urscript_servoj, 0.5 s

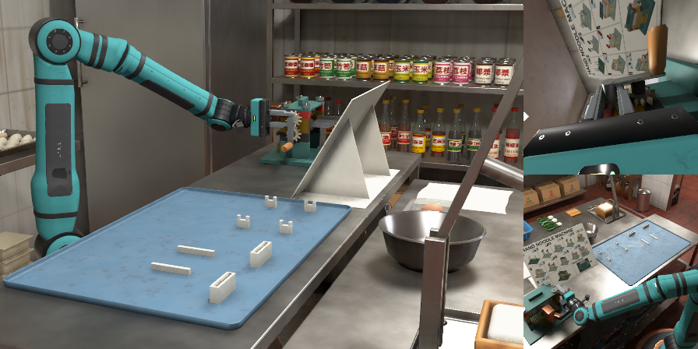R joints -55 -3 124 -114 56 38, 575 445 143, 99 11 0, 0 0 -100, 21. Base. Camera 1423 -1434 495, -44 87 -25, 89 45 0
servoj([-0.9649, -0.0487, 2.1559, -1.9883, 0.9712, 0.6636])
rq_move(205)
set_base([0.000, 0.000, 0.0000])

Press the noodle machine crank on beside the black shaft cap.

servoj([-0.9521, -0.0573, 2.1636, -2.0035, 0.9556, 0.6722])
rq_move(255)
set_base([0.000, 0.000, 0.0014])
